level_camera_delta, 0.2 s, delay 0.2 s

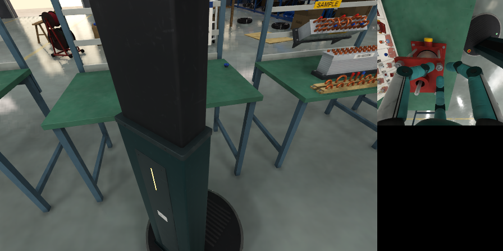R -138 316 997, 0 100 -3, -24 -3 -97, 29, tips 0 -23 152, 20 11 152, -19 11 153. Base. Camera 1328, -2 62 79, 100 3 0

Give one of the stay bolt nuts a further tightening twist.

R495508499500485502499t500500500i500500500m499500500 B500500500
